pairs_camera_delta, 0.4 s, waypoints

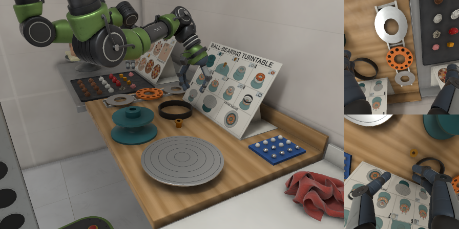R 79 -100 979, 0 89 45, -87 -23 45, 45, tips 0 -32 146, 12 30 147, -12 30 147. L -197 -239 1252, 0 90 45, -18 -44 88, 126, tips 0 101 128, 12 -100 130, -12 -100 130. Base. Camera 522, 0 -89 -45

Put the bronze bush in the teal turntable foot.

R: position x=-25 y=+34 z=+23 rotation rx=+0.4 ry=-2.6 rz=-0.5 grip=-1 thumb thumb_x=+0 thumb_y=+0 thumb_z=+0 index index_x=+0 index_y=+0 index_z=+0 middle middle_x=+0 middle_y=+0 middle_z=+0 | L: position x=+0 y=+0 z=+0 thumb thumb_x=+0 thumb_y=-17 thumb_z=+11 index index_x=+0 index_y=+16 index_z=+10 middle middle_x=+0 middle_y=+16 middle_z=+10 | base forward=+0 left=+0 turn_left=+0.0
